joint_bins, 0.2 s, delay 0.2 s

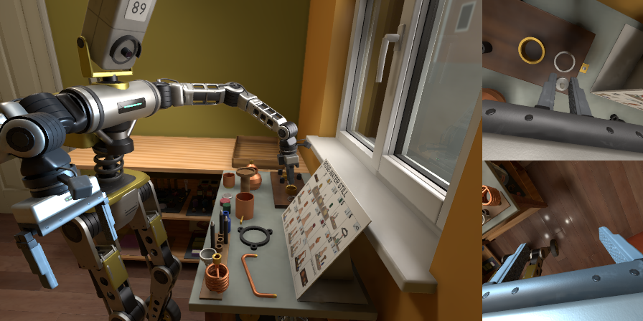R joints 134 101 -123 128 -95 93 -152, 324 -400 262, 20 0 -98, 0 -100 0, 110. L joints 91 46 -116 70 92 -61 51, 552 359 115, 14 7 -99, 43 -90 -1, 20. Torso joints 465. Base. Camera 695 -657 579, -31 88 -36, 94 34 2

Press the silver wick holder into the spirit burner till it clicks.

128 128 128 128 128 128 128 255 126 141 130 115 135 128 105 0 127 128 128 128
